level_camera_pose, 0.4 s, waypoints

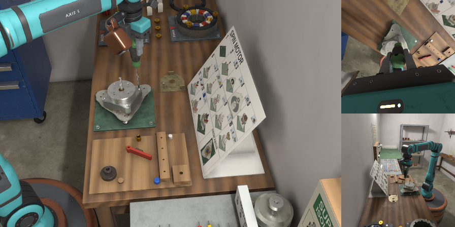R -126 755 1005, 0 100 0, 81 0 -59, 31. Camera 1801, -1 73 69, 100 1 0
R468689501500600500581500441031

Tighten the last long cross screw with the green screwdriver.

R468688501500600500598500522022
